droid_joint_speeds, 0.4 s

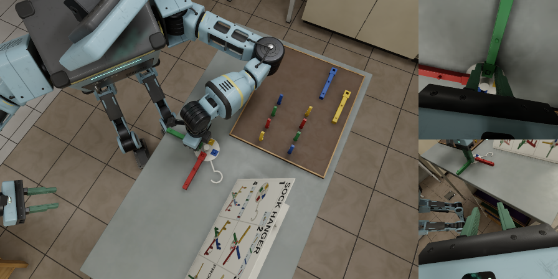R joints 61 64 -5 107 -60 88 -49, 458 -314 171, 11 81 -58, 99 -13 0, 37. L joints 115 42 -88 121 -95 89 -65, 433 153 18, 1 -2 -100, -60 80 -2, 28. Torso joints 343. Base. Camera 846 37 1058, -36 14 -92, 43 90 -4

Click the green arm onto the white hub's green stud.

[0.00, 0.00, 0.00, 0.00, 0.00, 0.00, 0.00, 0.66, 0.03, 0.01, 0.03, 0.01, 0.05, 0.03, 0.00, 0.68, 0.000, 0.000, 0.000, 0.000]
